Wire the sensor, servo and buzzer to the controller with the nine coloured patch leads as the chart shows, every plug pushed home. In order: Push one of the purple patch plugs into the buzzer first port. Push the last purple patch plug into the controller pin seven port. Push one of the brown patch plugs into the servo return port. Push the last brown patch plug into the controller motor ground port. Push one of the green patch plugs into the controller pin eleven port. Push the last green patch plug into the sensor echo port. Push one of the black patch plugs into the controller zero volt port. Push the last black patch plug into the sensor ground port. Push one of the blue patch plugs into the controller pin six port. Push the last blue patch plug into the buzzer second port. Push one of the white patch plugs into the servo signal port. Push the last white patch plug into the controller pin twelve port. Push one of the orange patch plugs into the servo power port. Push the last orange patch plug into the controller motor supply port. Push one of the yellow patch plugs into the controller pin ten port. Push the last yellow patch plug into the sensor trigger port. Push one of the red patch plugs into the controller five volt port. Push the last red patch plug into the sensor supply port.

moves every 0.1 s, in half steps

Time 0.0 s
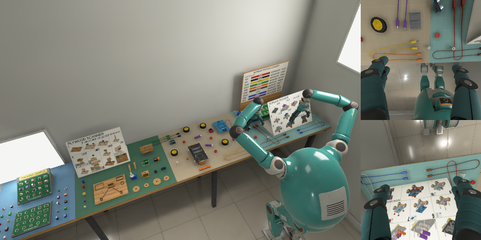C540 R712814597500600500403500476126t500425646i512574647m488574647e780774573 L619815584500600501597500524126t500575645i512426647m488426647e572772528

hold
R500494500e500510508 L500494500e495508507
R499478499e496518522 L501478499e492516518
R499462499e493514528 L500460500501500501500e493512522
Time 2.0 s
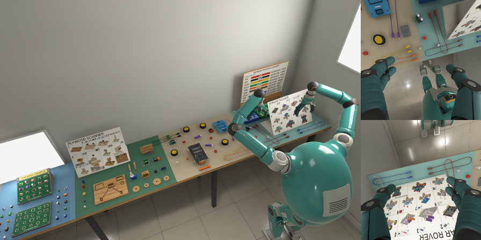C540 R716799595499600499401499486102t500439646i512558647m488558647e781770577 L624792585512598513599488501102t500561646i512441647m488441647e569769532

R543520480496530501500t500506500i500489500m500489500e553492460 L582474528527546479500t500494500i500511500m500511500e513502518
R551524476494534503500t500506500i500488500m500488500 L596478534527546479500t500494500i500511500m500511500e524504530
R557526473496536504500t500507500i500489500m500489500 L600484536525542480500t500494500i500511500m500511500e529514538
R562526471496542504500t500507500i500489500m500489500 L603488536524538481500t500493500i500511500m500511500e536514543
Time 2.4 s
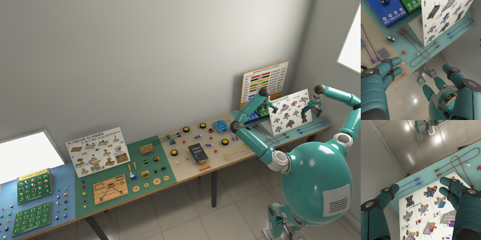C540 R728804589496600497401497512081t500447646i512545647m488545647e793770567 L645788593532592524591477465082t500554646i512454647m488454647e574770537

R567528469493544504500t500508500i500488500m500488500 L603494536522536483500t500492500i500511500m500511500
R567528469493546504500t500509500i500488500m500488500 L603496536522536483500t500491500i500505500m500505500
R568530468493548504500t500509500i500488500m500488500 L603502536521534484500t500491500i500505500m500505500
R570530467494548503500t500509500i500488500m500488500 L603502536521534484500t500491500
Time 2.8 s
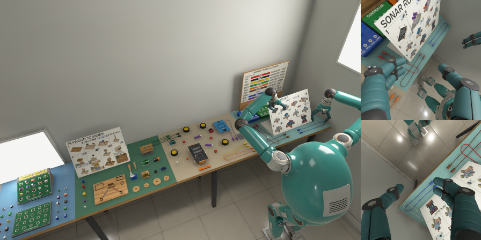C540 R742810582491599494412495547058t500457646i512532647m488532647e807772551 L668787601549583527575475439065t500544646i512462647m488462647e584774547

R570528467494548503500t500509500i500488500m500488500 L603500536521532484500t500497500i500501500m500501500
R567528466493548504500t500512500i500487500m500487500 L603500536519530485500t500492499i500509499m500509499
R565528468493548504500t500512500i500494500m500494500 L604502538519530485500t500497500i500501500m500501500
R562524471494544503500t500512500i500494500m500494500 L604502538519530485500t500488498i500508499m500508499
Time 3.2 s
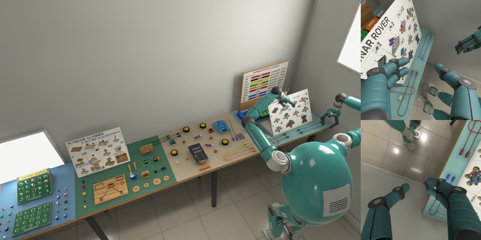C540 R755816575487599493431496572036t500468646i512520647m488520647e816772530 L688787608562574525558478422053t500537646i512467647m488467647e598779556

R557522473496542504500t500513500 L603502539518530487500t500499500i500497500m500497500
R549518477496540504500t500504499i500496499m500496499e511506425 L604500538516528485500t500501500
R543514480494534503500t500514495i500487496m500487496 L604500538516526485500
R536510483496528501500t500504499i500498499m500498499 L597500536515522489500
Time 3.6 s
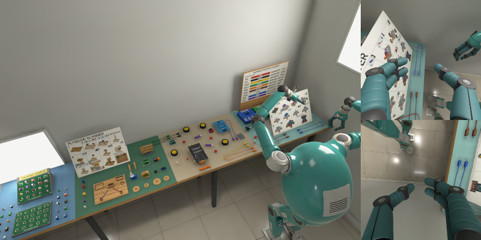C540 R766820570483598494455497589020t500478645i512515646m488515646e818773513 L711787616574565518538483409054t500536645i512465646m488465646e618783562

R526506487496524501500t500514496i500491497m500491497 L586500533513518491500
R516502491499518501500t500498502i500506502m500506502 L568498525509512492500
R507502496499512501500t500498502 L549500518504506496500
R503500500500506500500 L529498509
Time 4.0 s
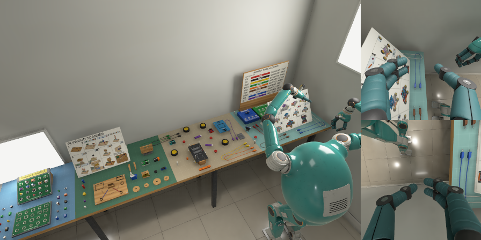C540 R770821568480598495469499595015t500483645i512515646m488515646e818773507 L728787622578560514527488405055t500537646i512465646m488465646e635782562

R501500501 L511500503
hold
hold
hold
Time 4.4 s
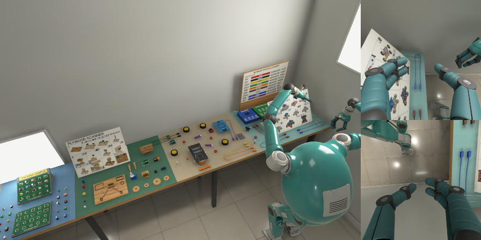C540 R770821568481598495469498595017t500482645i512517647m488517647e818773507 L728787622578560515527488405055t500537646i512465646m488465646e637781562

B505500502
B517499507
B533498512
B546498517
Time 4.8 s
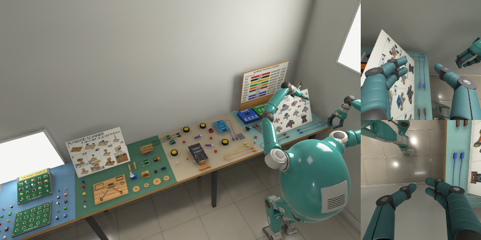C540 R766821578481598495467498594017t500482645i512517647m488517647e816773516 L723787631578560517530488405055t500537646i512465646m488465646e634781568

B553498520
B552499519
B544499516
B529499511
